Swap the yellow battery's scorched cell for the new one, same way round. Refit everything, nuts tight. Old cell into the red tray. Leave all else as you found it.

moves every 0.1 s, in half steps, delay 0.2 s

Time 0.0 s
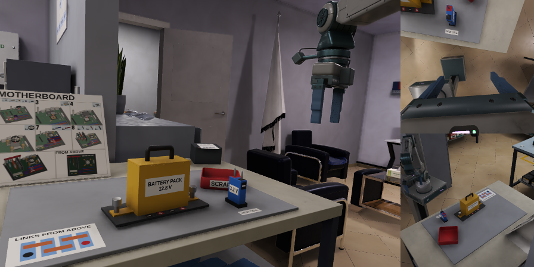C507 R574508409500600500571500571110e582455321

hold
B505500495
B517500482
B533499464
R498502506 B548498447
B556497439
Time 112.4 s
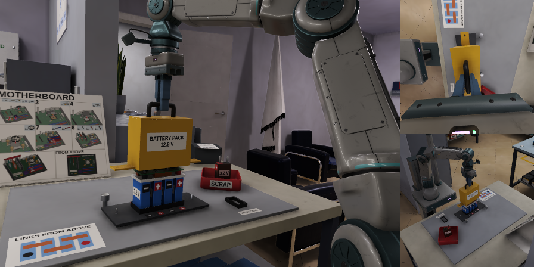C507 R476512417500600500442500581011e551463372

R500552500
R502552501
R502550501
R500548500
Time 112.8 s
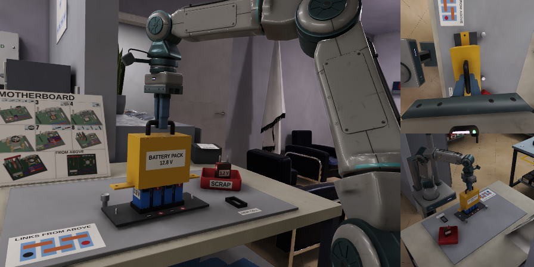C507 R476521417500600500442500581011e552463372

R500536500
R500524500
R500510500
hold
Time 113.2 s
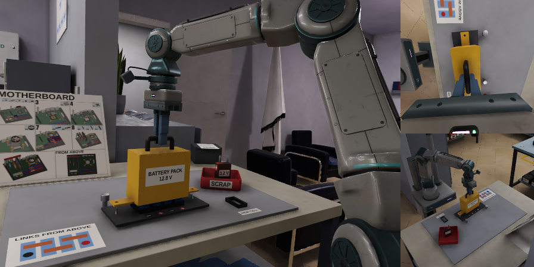C507 R476529417500600500442500581011e552464373

hold
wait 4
R500502500e504502505
R500506500e506502506
R502510501
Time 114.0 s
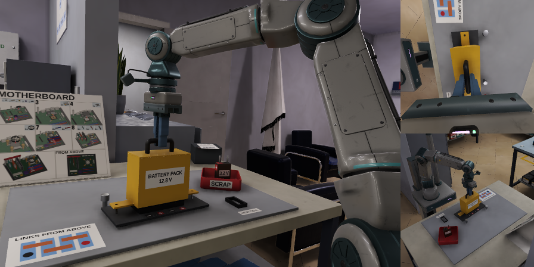C507 R476530417500600500442500581011e552464373

R502512501
R500512500
R500510500
R501510498
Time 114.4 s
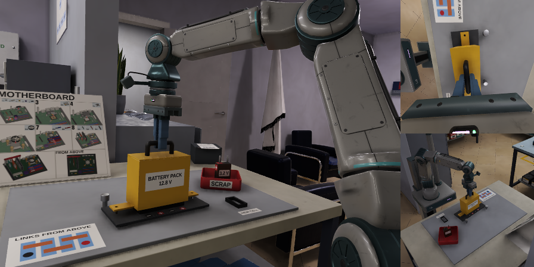C507 R476532417500600500442500581011e553464374

R501510498
R500510500
hold
R500500500
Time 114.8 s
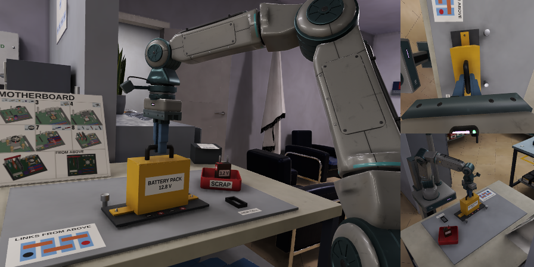C507 R476534417500600500442500581011e553464375

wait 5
R500500500500500500515
hold
hold
hold
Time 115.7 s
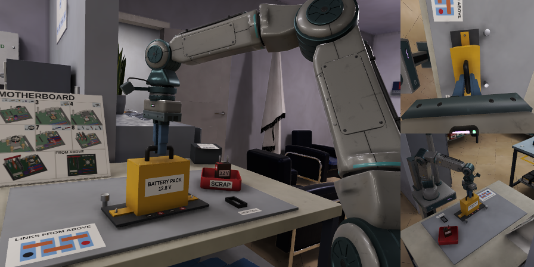C507 R476534417500600500442500581026e553464375

R502490501
R500478500
R491462499501498498500
R478454500503494495507
